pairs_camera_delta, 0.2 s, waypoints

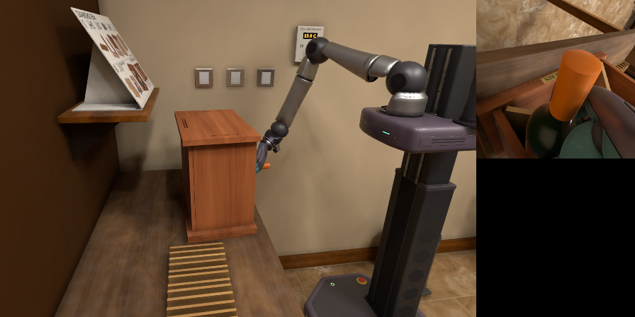R 11 37 1300, -94 31 11, 20 80 -56, 67, tips 15 6 125, 21 88 126, 4 88 125, -13 82 122, -27 84 109. Base. Camera 631, 2 -93 -37

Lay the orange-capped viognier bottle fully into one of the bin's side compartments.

position x=+0 y=-4 z=-3 rotation rx=-5.0 ry=+0.2 rz=-0.9 grip=-15 thumb thumb_x=+3 thumb_y=+47 thumb_z=-11 index index_x=-1 index_y=-28 index_z=-4 middle middle_x=+1 middle_y=-18 middle_z=-3 ring ring_x=+0 ring_y=-5 ring_z=+0 little little_x=+0 little_y=+0 little_z=+0 | base forward=+0 left=+0 turn_left=+0.0
